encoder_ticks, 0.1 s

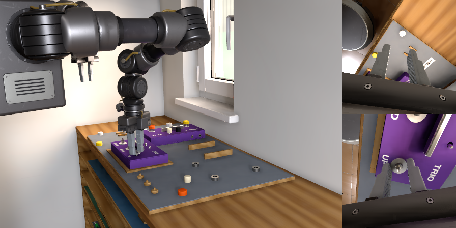R joints 93 12 -115 123 -68 -11 -87, 380 -111 67, 0 0 -100, 97 26 0, 26. L joints 130 51 -126 118 -75 19 70, 450 374 263, 0 0 -100, 99 14 0, 30. Torso joints 755. Base. Camera -218 -1070 420, 60 77 -21, 78 -62 -4
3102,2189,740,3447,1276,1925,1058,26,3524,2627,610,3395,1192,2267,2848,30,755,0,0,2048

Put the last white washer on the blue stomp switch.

3100,2191,739,3446,1277,1923,1056,0,3524,2626,610,3395,1192,2267,2848,30,754,0,0,2048
